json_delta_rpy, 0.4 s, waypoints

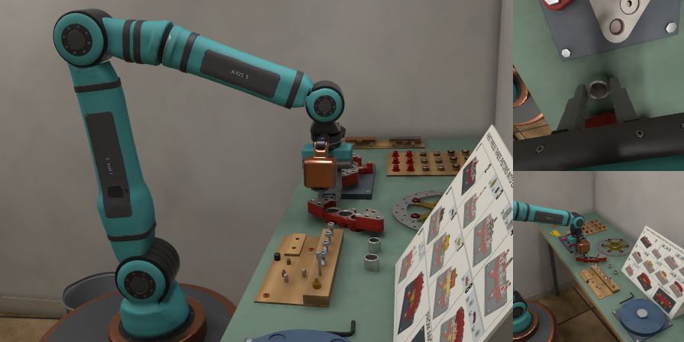R 534 5 28, 0 0 -100, 99 -13 0, 30. Camera 550 -1178 505, -15 94 -32, 99 12 -9

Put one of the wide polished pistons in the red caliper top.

{"arm": {"position": {"x": 0.3, "y": -0.6, "z": 12.8}, "rotation": {"roll": 0.0, "pitch": 0.1, "yaw": 0.2}, "grip": 0.00}}
